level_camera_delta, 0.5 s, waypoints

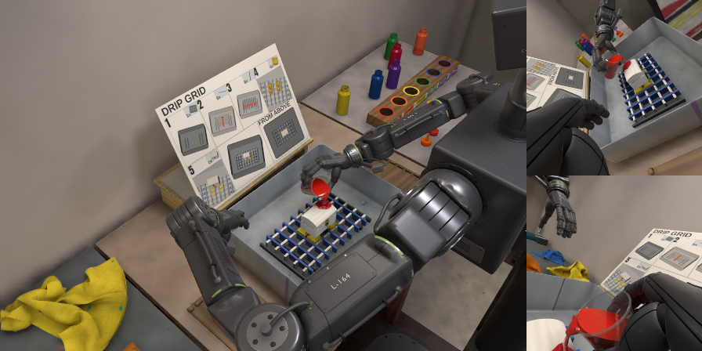R 137 932 906, -48 78 -41, -86 -50 5, 40, tips 13 12 105, 18 64 105, 3 65 105, -11 64 102, -23 74 92. L -70 858 662, 0 100 0, -49 0 -87, 81, tips 12 21 98, 18 -99 98, 3 -99 99, -10 -100 96, -24 -97 79. Base. Camera 1060, 0 70 71, 100 0 0

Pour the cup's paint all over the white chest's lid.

R476499475511500506485t500513499i500494499m500496499r500499500 L500500500500500500500t500500500i500500500m500500500r500500500l500500500 B500500500
